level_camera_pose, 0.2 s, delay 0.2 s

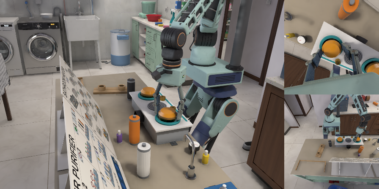R 108 437 817, 0 100 0, -87 0 49, 80. Base. Camera 1361, 1 41 91, 100 -2 0
R527609454500600500413500549080 B500500500

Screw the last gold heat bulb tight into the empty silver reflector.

R527609454500600500406500466080
